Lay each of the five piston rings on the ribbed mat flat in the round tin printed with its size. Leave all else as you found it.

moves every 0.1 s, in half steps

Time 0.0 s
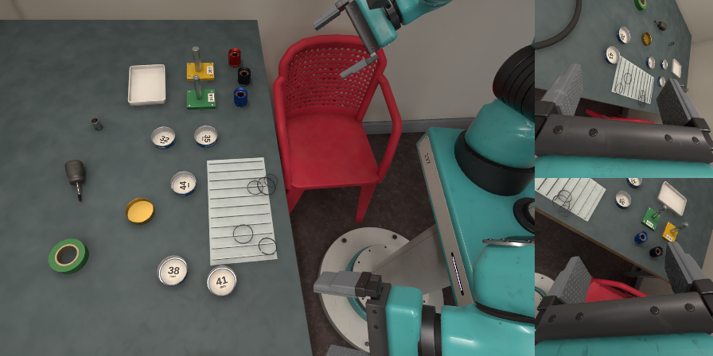C560 R538600374424562481444451567094 L527608257416551521482440578094

R500500500500500500460
R498502494500500500460
R495508487497502499460
R491518476495504498460
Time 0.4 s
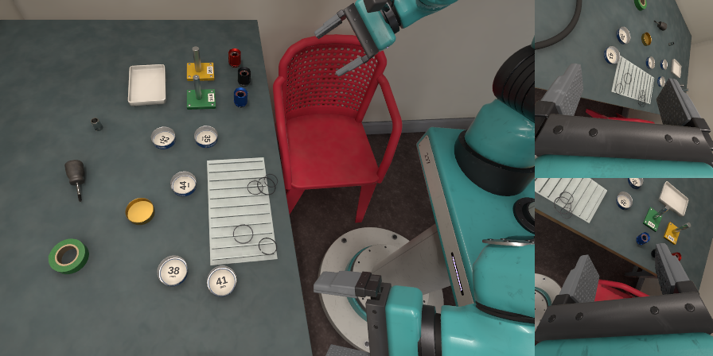C560 R537601372424562481444452568067 L527608257416551521482440578094

R488532462490506495460
R483546447487508494460
R480560439485510493460
R480568439483512494464
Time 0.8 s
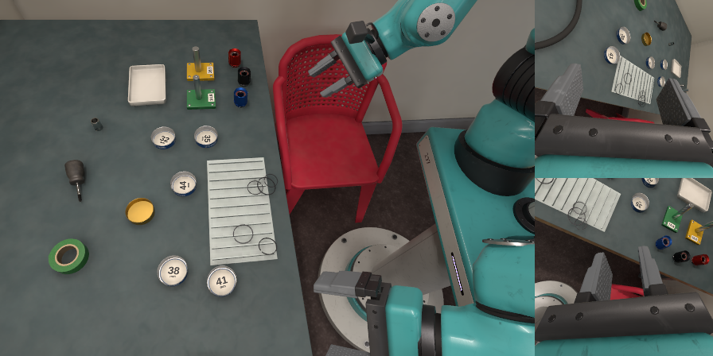C560 R533613361425563479447463576031 L527608257416551520482440578094

R481574443483512494500
R482574445483510494500
R480578445483510494500
R481576447483512494500
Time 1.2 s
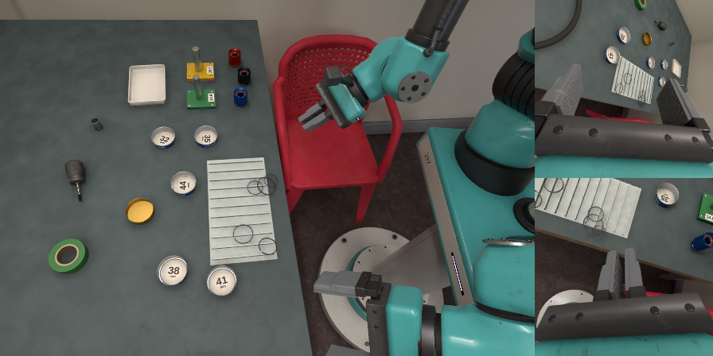C560 R529629349427564477452476584007 L527608257416551520482440578094

R482578445485512493500
R483568449485510493500
R485556454487508494500
R489544464490508495500
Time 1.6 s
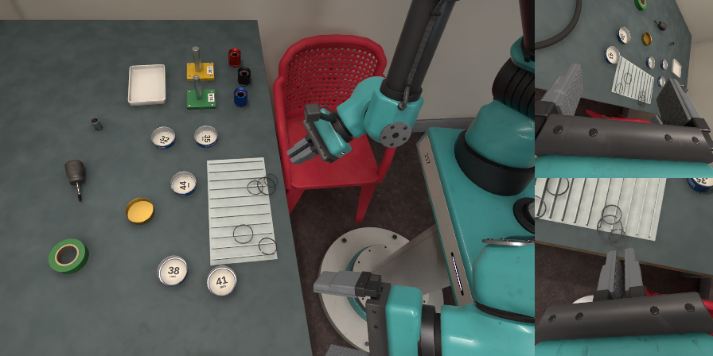C560 R525643338428566476458487590007 L527608257416551520482440578094

R494528477493504498500
R496512489496502499500
hold
hold
R499500498
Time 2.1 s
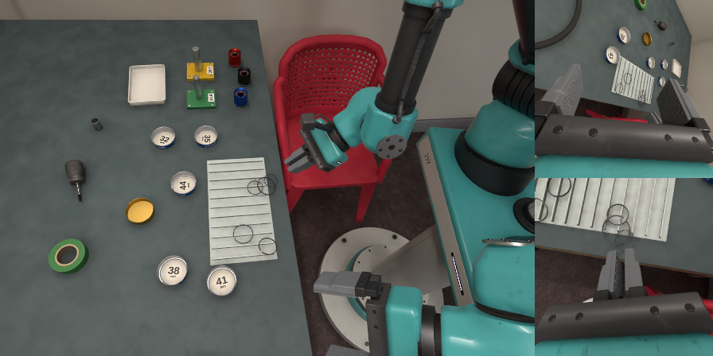C560 R525646336428565475460490591007 L527608257416551521482440578094

R492502490
R482502479
R465502464
R455502453
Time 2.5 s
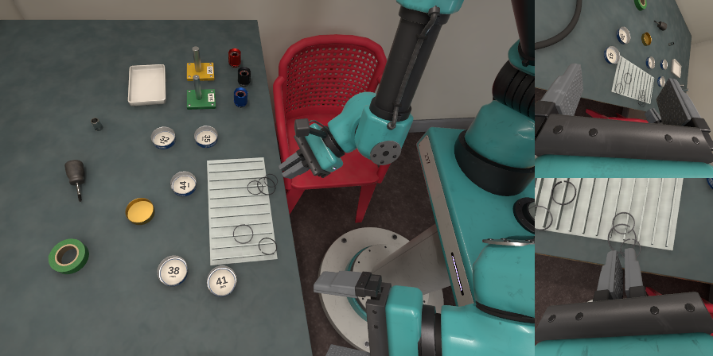C560 R521646331428565475459490591007 L527608257416551520482440578094

R454506451
R463512456
R475524473
R489530487
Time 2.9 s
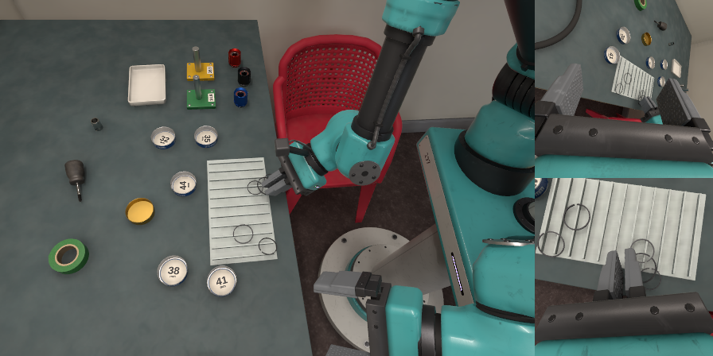C560 R513649322428565475459490591007 L527608257416551520482440578094

R497524497
R499514498
R500506500
hold
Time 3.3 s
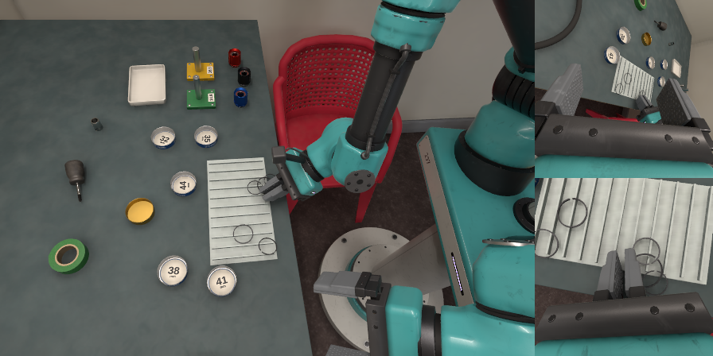C560 R512652322428565475459490591007 L527608257416551521482440578094

hold
R500502500502500499497
hold
R500500500
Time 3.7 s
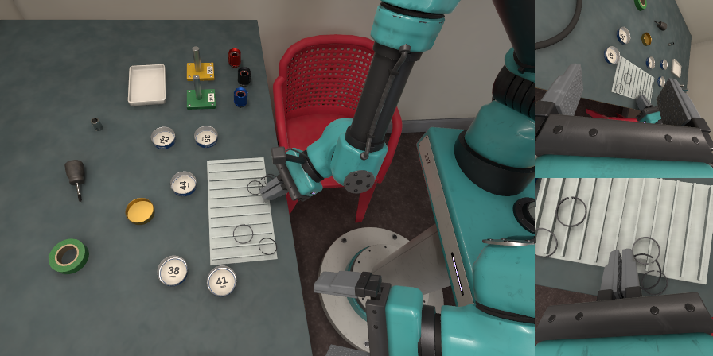C560 R512653322429566476459489591002 L527608257416551521482440578094

hold
R500494500
R500484500
R492474501497500497500
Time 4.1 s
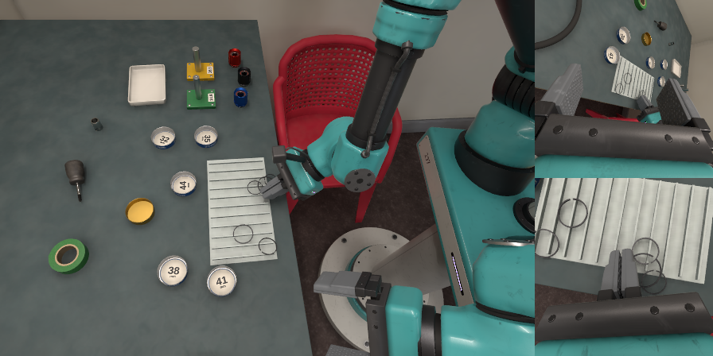C560 R512651322429566476459489591001 L527608257416551521482440578094

R475466501493502492500
R452468503488504485500
R429476503484504478500
R414486504480504473500
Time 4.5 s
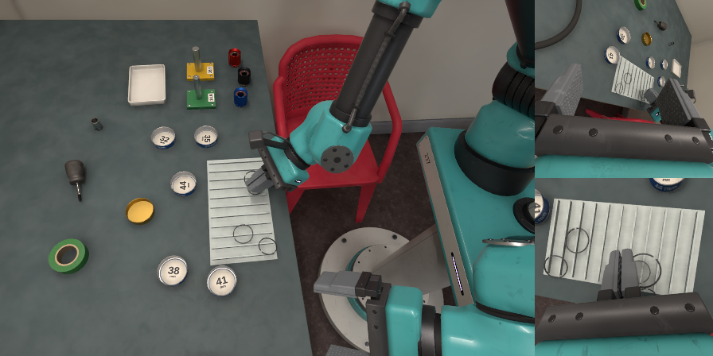C560 R502645322435571472461501592001 L527608257416551521482440578094

R410490503478502474500
R412496504478500474500
R413498502475498477500
R417498500474496480500
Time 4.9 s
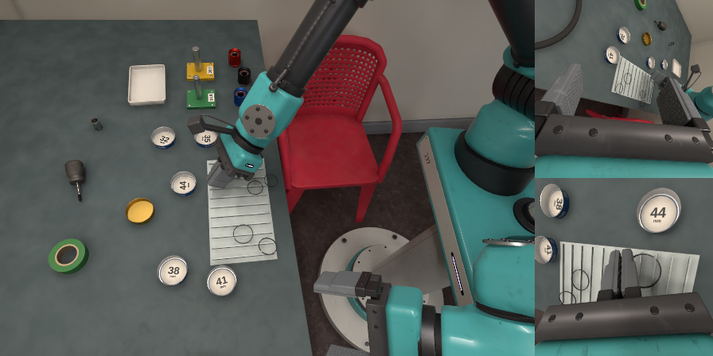C560 R483644323449576459464524590001 L527608257416551521482440578094

R422498501473492484500
R439500501478492487500
R458500501484494491500
R477500500490496497500
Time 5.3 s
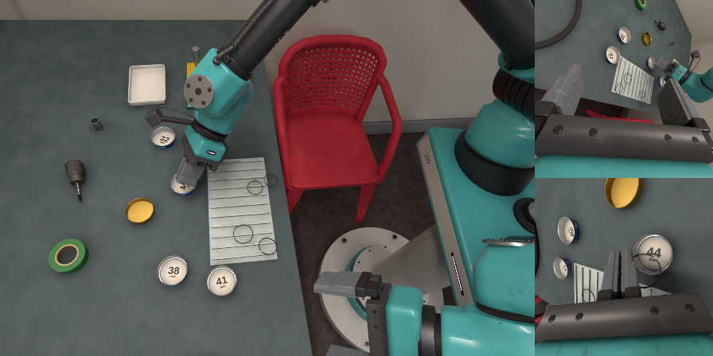C560 R470643323459573445463542583001 L527608257416551520482440578094

R490502502
hold
hold
hold
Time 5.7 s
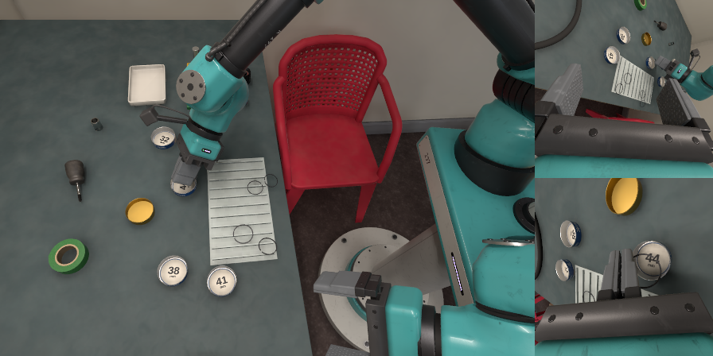C560 R468643323459572443462543582001 L527608257416551521482440578094

R493502498504500501500
R487504494508502504500
R487512494508502504500
R492522496507500502500
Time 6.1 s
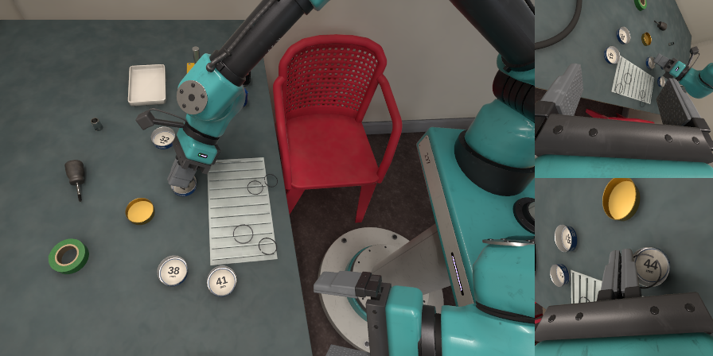C560 R466645322458574447462539584001 L527608257416551521482440578094

R496524499
R499522498
R500516500
R500510500501500502500
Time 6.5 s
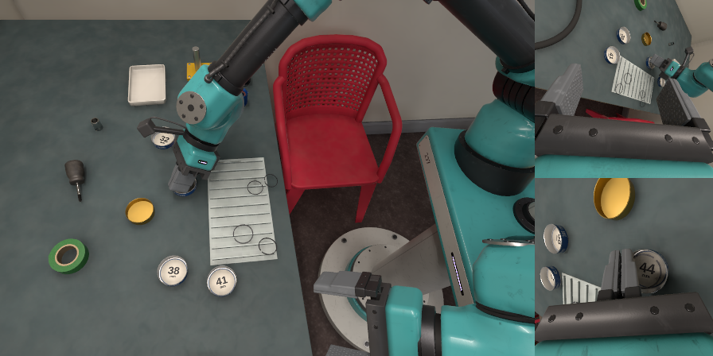C560 R466649322458574448462538584001 L527608257416551521482440578094

hold
hold
hold
R500500500500500500508
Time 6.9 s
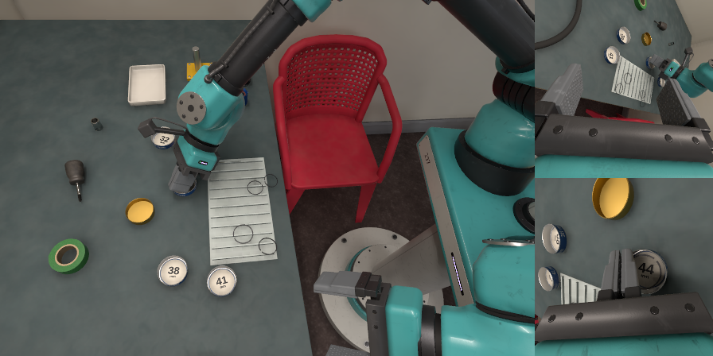C560 R466650322457574448462537584001 L527608257416551521482440578094

hold
hold
hold
R500494500
R500484500
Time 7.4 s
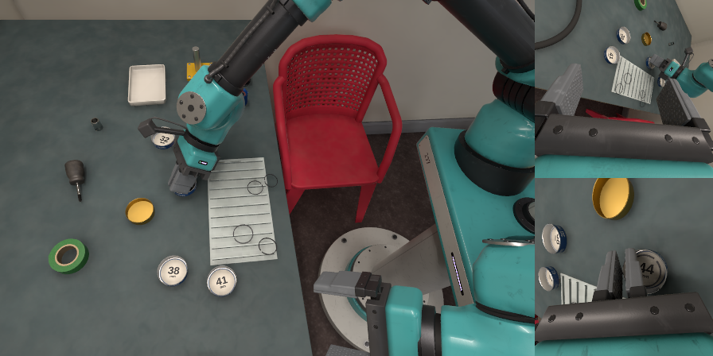C560 R466649322457574448462537584008 L527608257416551521482440578094

R504478499501494502500
R507478495502482506500
R512484491501472508500
R517490489502468510500
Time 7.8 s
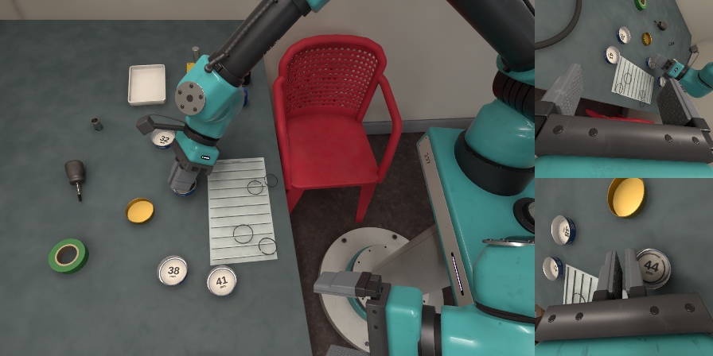C560 R467645321461573444450535579008 L527608257416551521482440578094

R523494487502468512500
R526496489502466512500
R524498489502466512500
R524500489502466510500
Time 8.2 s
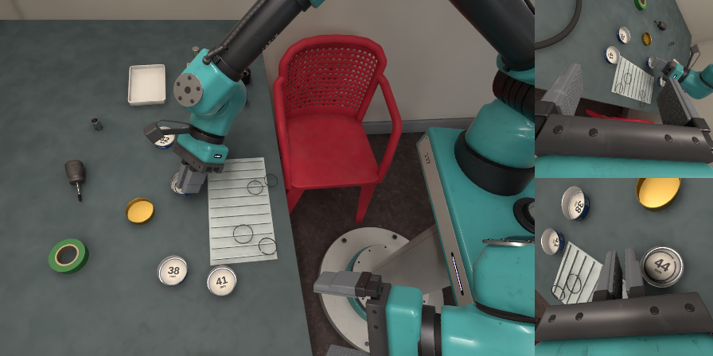C560 R473644319470571436429528565008 L527608257416551521482440578094

R526500489502466510500
R524502489502466512500
R526502489502466512500
R526502489502468510500
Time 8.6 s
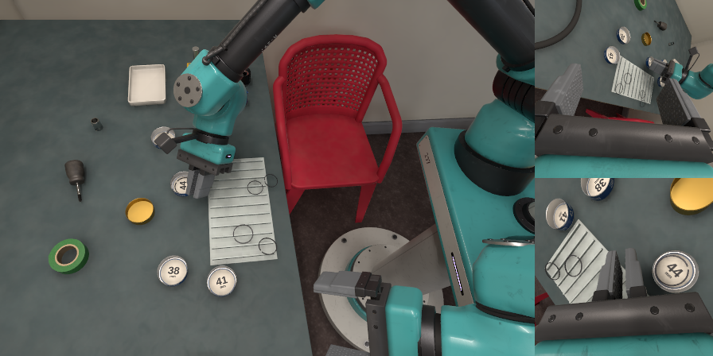C560 R478644316480570431413520545008 L527608257416551521482440578094

R526500489502466510500
R524502491502466510500
R526502490502466512500
R526502490502468512500
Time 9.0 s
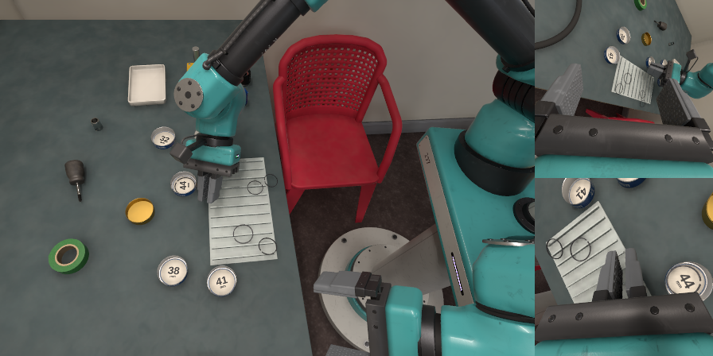C560 R484645314492570429403511522008 L527608257416551521482440578094

R524500491502468510500
R525502493502466510500
R524502491502468512500
R523500492503472509500
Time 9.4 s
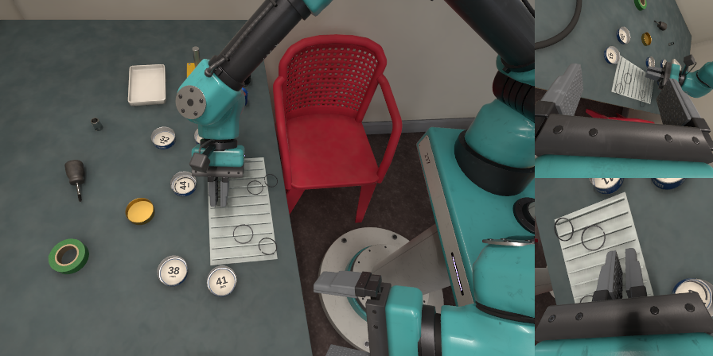C560 R489645312503571430400503498008 L527608257416551521482440578094

R515500495502480506500
R506500498
hold
R500500500500500500500
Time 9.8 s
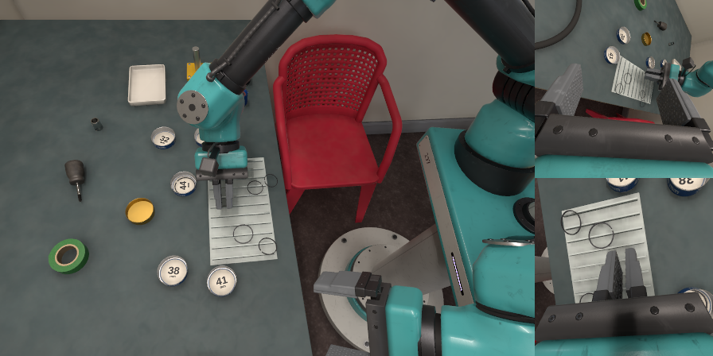C560 R491645311508572431401500489008 L527608257416551521482440578094

R500500500
R507500495
R515500488
R531500474
R549500459
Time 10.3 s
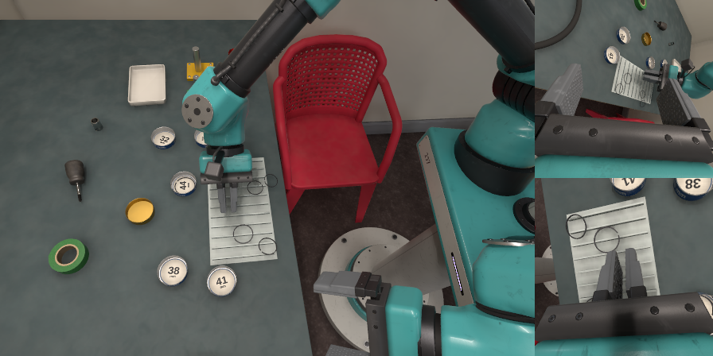C560 R495645309508572431401500489008 L527608257416551521482440578094

R555502452
R552510456
R540518469
R522528484
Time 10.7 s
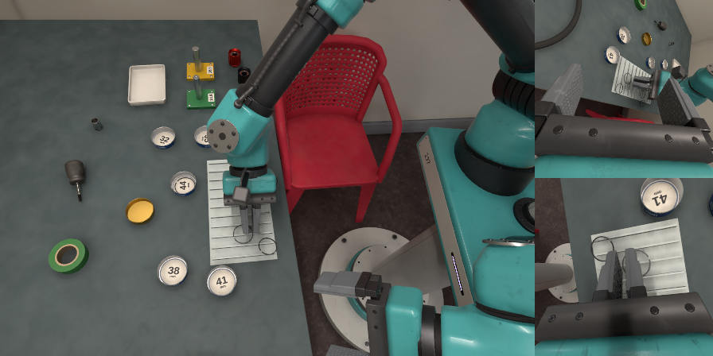C560 R505647299508572431401500489008 L527608257416551521482440578094

R508530493
R503522497
R500510500
hold
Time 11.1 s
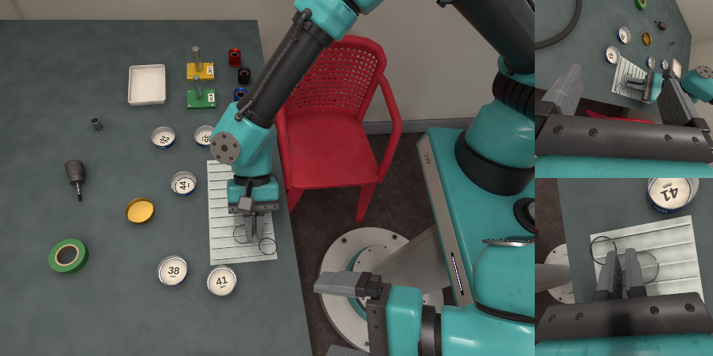C560 R506652298508572431401500489008 L527608257416551521482440578094

hold
R500500500
hold
R500500500500500500497
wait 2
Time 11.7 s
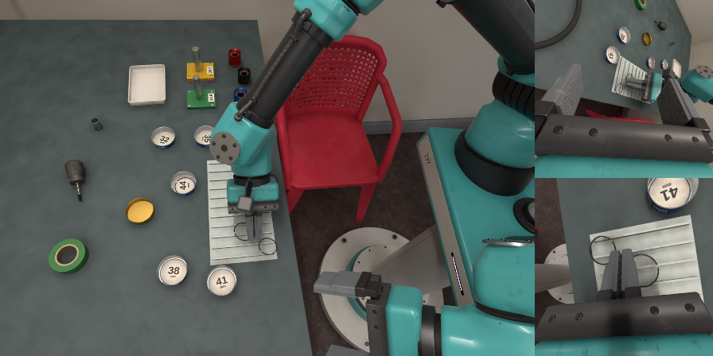C560 R506652299508572431401500489002 L527608257416551521482440578094

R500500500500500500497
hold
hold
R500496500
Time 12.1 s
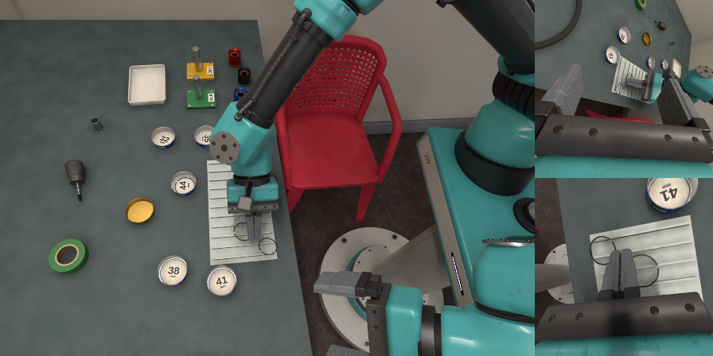C560 R506652298508572431401500489000 L527608257416551521482440578094

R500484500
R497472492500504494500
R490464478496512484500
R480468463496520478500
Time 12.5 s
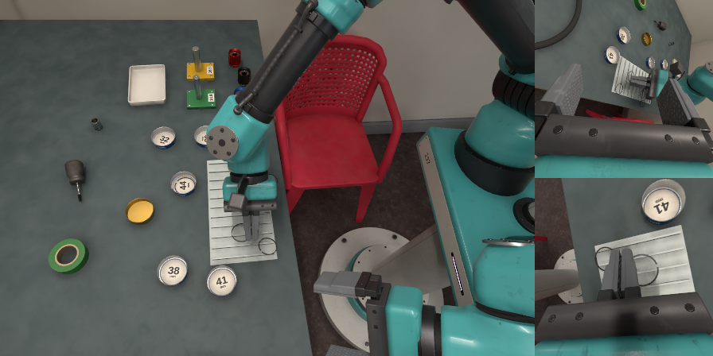C560 R505645295509570429400508495001 L527608257416551521482440578094

R476478451497524474500
R474486446496524472508
R473492444494524472500
R473498444495524474500
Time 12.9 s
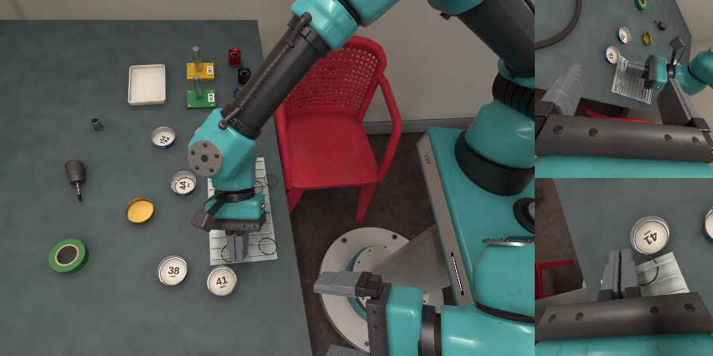C560 R499643284510566425405529512001 L527608257416551520482440578094

R474500446495524474500
R478500452496520478500
R483500464496516482500
R490500478498510490500
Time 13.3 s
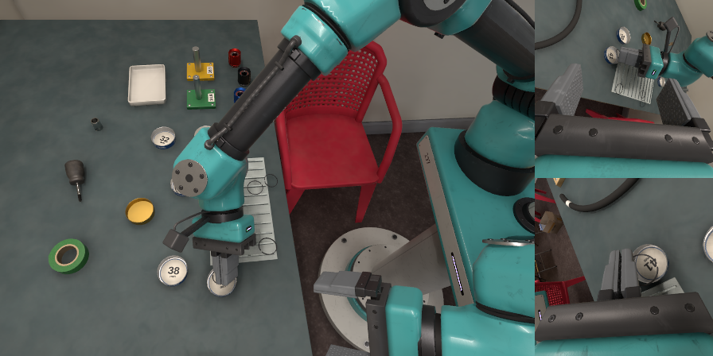C560 R495643274510562422413543524001 L527608257416551520482440578094

R495500491499504496500
hold
hold
hold
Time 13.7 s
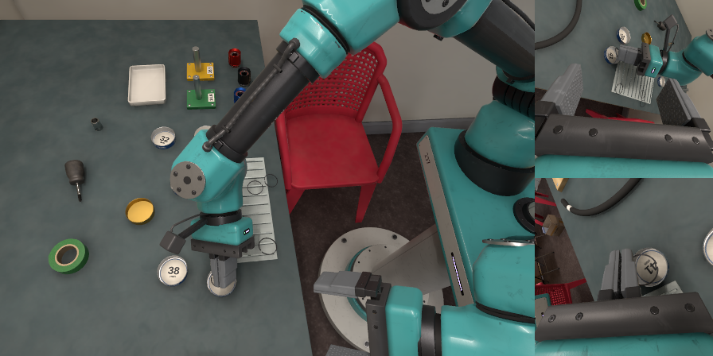C560 R494643274509562422413544524001 L527608257416551521482440578094

R501504497503500509500
R501506496506500517500
R502512495505500519500
R501520497504500516500
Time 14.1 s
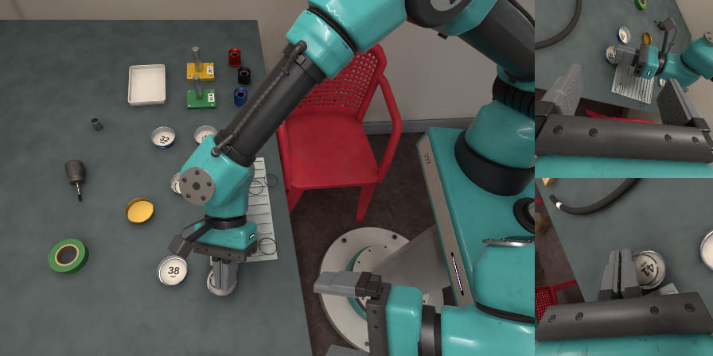C560 R495645273502565424409533526001 L527608257416551521482440578094

R501524497
R499522498
R500516500
R500510500
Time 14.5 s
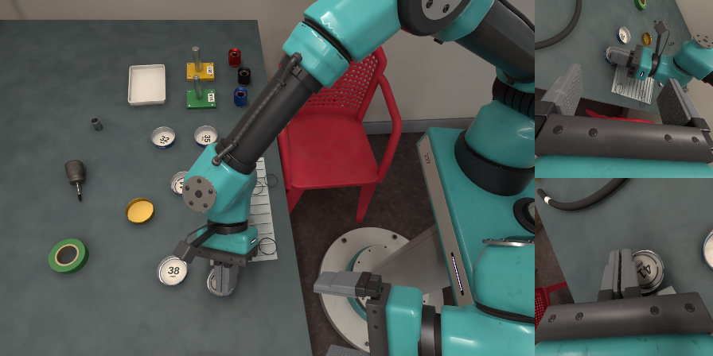C560 R495649273501566424409531526001 L527608257416551521482440578094

hold
hold
hold
R500500500500500500510
R500500500500500500508
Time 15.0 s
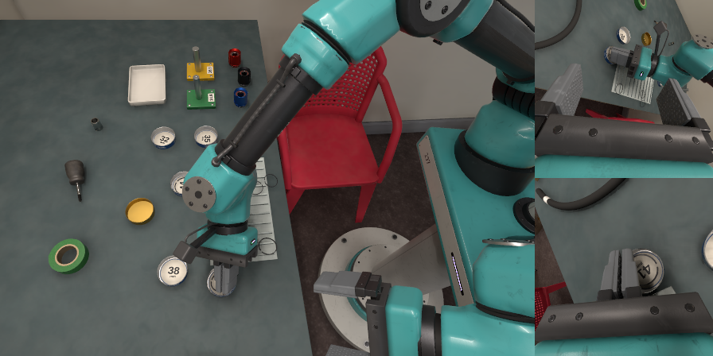C560 R495649273501565424409531526006 L527608257416551521482440578094

hold
hold
R500496500
R500486500
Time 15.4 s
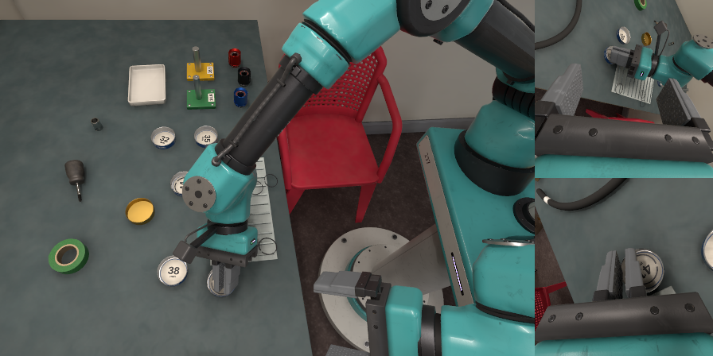C560 R495649273501565424409531526008 L527608257416551521482440578094

R505478502501502504500
R515476507503502508500
R535480513502504512500
R555488523502506516500
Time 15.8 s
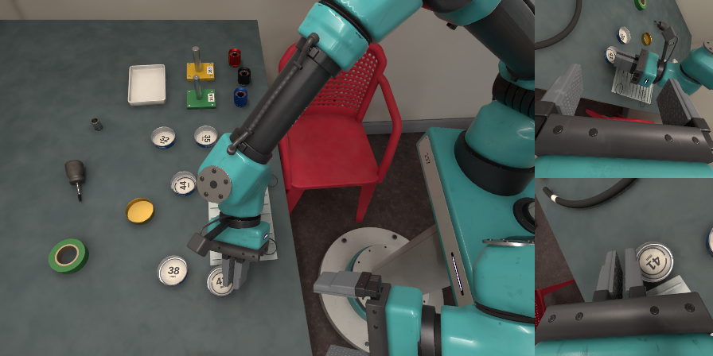C560 R500644275494566425407524528008 L527608257416551521483440578094

R569496530503508520500
R569502532504506522500
R566504529503506520500
R560504525504506518500
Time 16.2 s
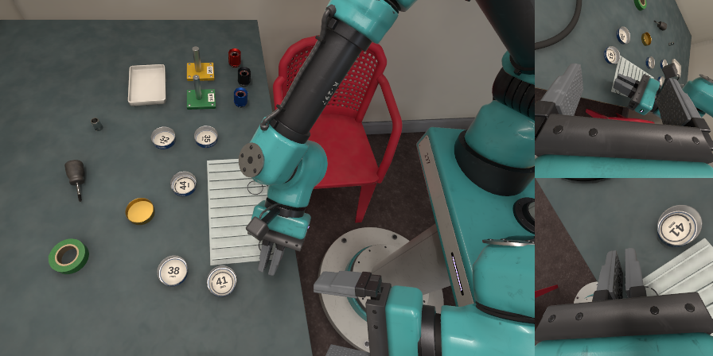C560 R515644281480566428406509534008 L527608257416551521483440578094

R552502521504504516500
R542502517500502513500
R530500512499502509500
R515502507499502504500
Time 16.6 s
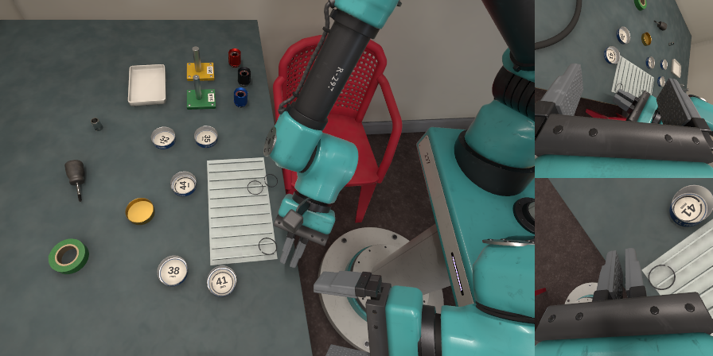C560 R523645285472565430407500537008 L527608257416551521483440578094

hold
R502500499
hold
R500500500
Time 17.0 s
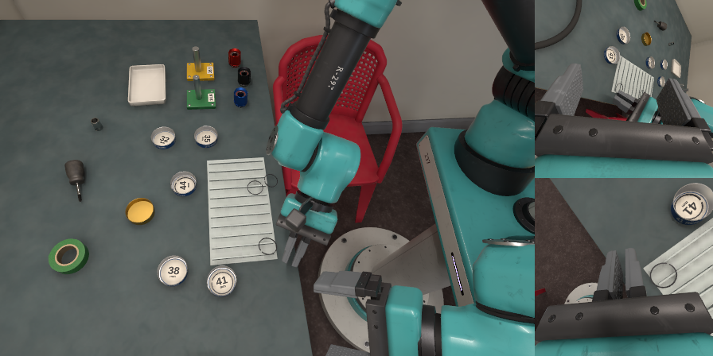C560 R523645285472565429407500537008 L527608257416551521482440578094

R495502504
R486504509500502500500
R478510516500506500500
R470518522500508500500
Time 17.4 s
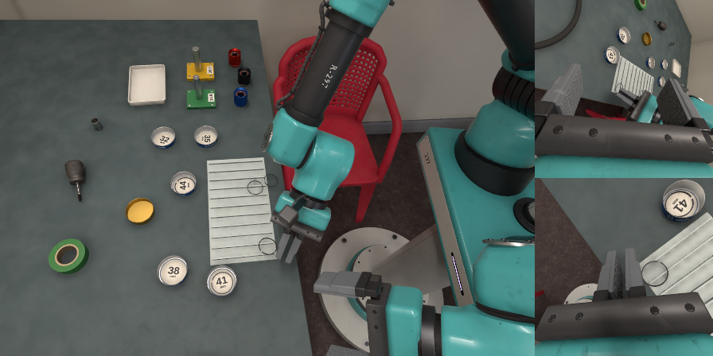C560 R520646287470565430408500540008 L527608257416551521482440578094

R471524521500508500500
R485526512500506500500
R493524505500504500500
R500518500
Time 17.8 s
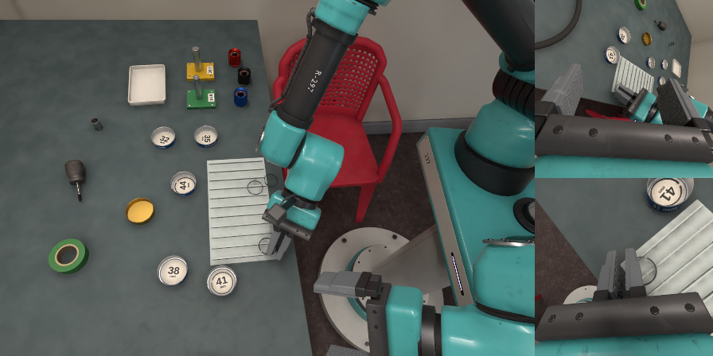C560 R517651289468565431410500543008 L527608257416551521482440578094

R500510500
hold
hold
R500500500500500500497
hold
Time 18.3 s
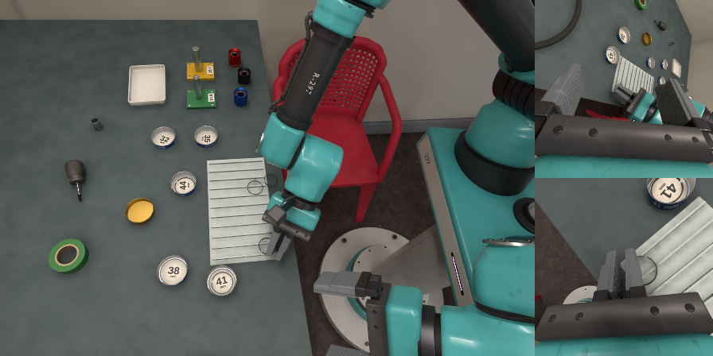C560 R517652290467565431410500543005 L527608257416551521482440578094

hold
hold
R500498500
R500490500
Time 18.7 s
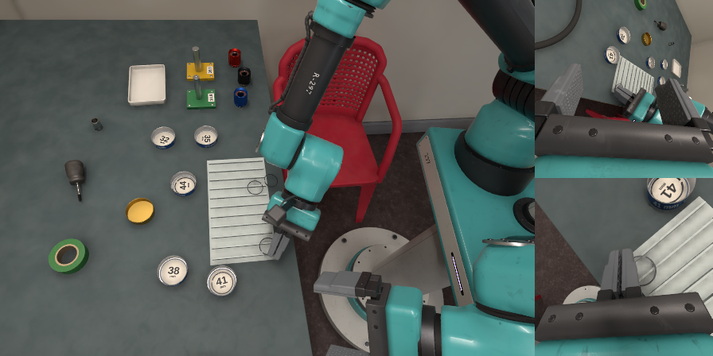C560 R517652290468565431410500543002 L527608257416551521482440578094

R497480499
R483472495498502494500
R469468492498504488500
R455474489498504484500
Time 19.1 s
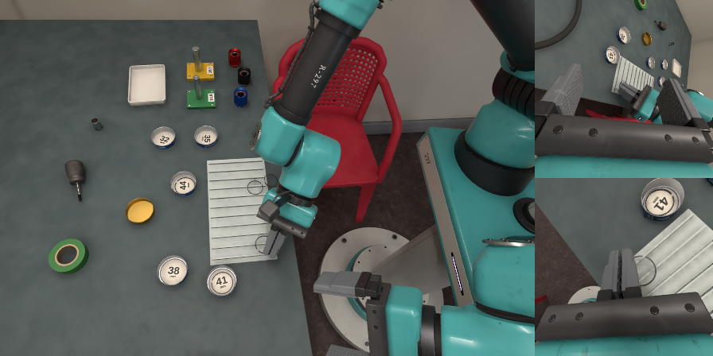C560 R513647289469565431410505544002 L527608257416551521482440578094

R445484488498506484500
R441492485498506484500
R436492483498506482500
R427496482497508480500
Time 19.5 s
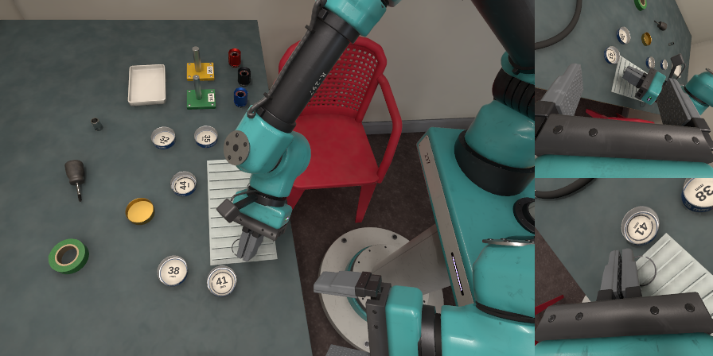C560 R501644286476568430413517547002 L527608257416551520482440578094

R418498479496510478500
R410500475495510474500
R408500476495508474500
R416504480496508476500
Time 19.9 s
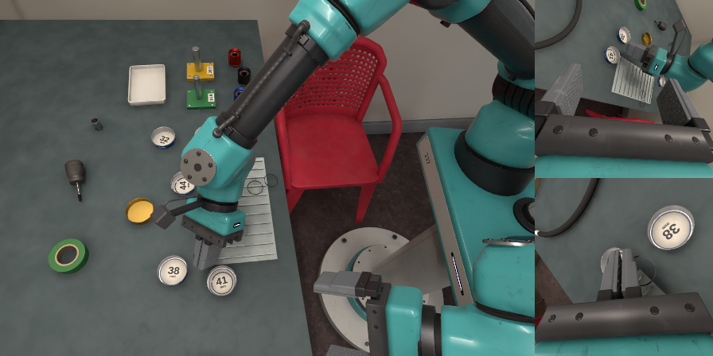C560 R482643281484569429421535551002 L527608257416551520482440578094

R433504484497508480500
R454504489498506488500
R472502493498502494500
hold
